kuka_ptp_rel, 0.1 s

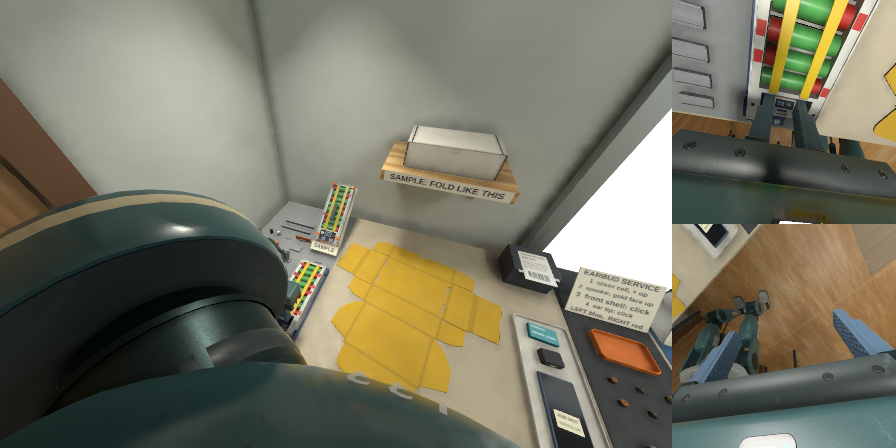R joints 30 107 -6 123 -64 102 -150, 284 -394 400, 0 0 -100, 0 -100 0, 110. L joints -42 33 23 130 -135 96 33, 179 370 43, -7 -8 -99, 44 -90 4, 23. Torso joints 477. Base. Head 47 41. Camera 87 62 611, 51 55 -66, 73 -68 0

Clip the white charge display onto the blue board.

R: PTP_REL {A1 -0.15, A2 0.01, A3 0.19, A4 0.04, A5 0.04, A6 0.00, A7 0.09}
L: PTP_REL {A1 0.10, A2 -0.08, A3 -0.36, A4 0.10, A5 -0.23, A6 0.23, A7 0.47}
L: GRIP(13.4)
